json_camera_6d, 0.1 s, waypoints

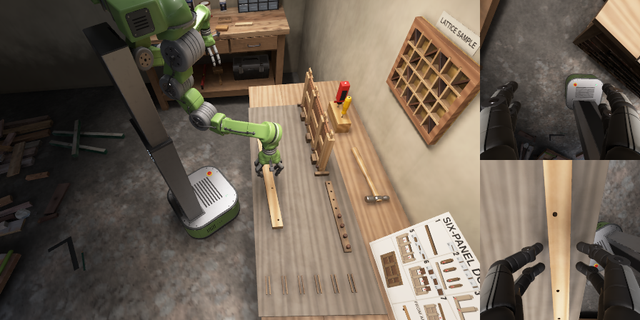R 132 52 1107, 7 62 78, -99 11 0, 51, tips 18 -34 147, 18 34 146, -18 34 147, -18 -34 147. L -182 -626 1481, 7 62 78, 58 61 -54, 126, tips 18 74 147, 18 -74 147, -18 -74 147, -18 74 147. Base. Camera 989, -8 -62 -78
{"right": {"position": [0.132, 0.052, 1.107], "rotation": [0.084, 0.778, -0.622, -0.994, 0.111, 0.004], "gripper": 0.051, "thumb": [0.018, -0.034, 0.147], "index": [0.018, 0.034, 0.146], "middle": [-0.018, 0.034, 0.147], "ring": [-0.018, -0.034, 0.147]}, "left": {"position": [-0.182, -0.626, 1.481], "rotation": [0.810, -0.496, 0.314, 0.582, 0.611, -0.537], "gripper": 0.126, "thumb": [0.018, 0.074, 0.147], "index": [0.018, -0.074, 0.147], "middle": [-0.018, -0.074, 0.147], "ring": [-0.018, 0.074, 0.147]}, "base": [0.000, 0.000, 0.000]}

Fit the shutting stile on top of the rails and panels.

{"right": {"position": [0.136, 0.076, 1.136], "rotation": [0.083, 0.782, -0.618, -0.994, 0.111, 0.007], "gripper": 0.051, "thumb": [0.018, -0.033, 0.147], "index": [0.018, 0.034, 0.146], "middle": [-0.018, 0.034, 0.147], "ring": [-0.018, -0.034, 0.147]}, "left": {"position": [-0.182, -0.627, 1.481], "rotation": [0.810, -0.496, 0.313, 0.582, 0.611, -0.537], "gripper": 0.126, "thumb": [0.018, 0.074, 0.147], "index": [0.018, -0.074, 0.147], "middle": [-0.018, -0.074, 0.147], "ring": [-0.018, 0.074, 0.147]}, "base": [0.000, 0.000, 0.000]}
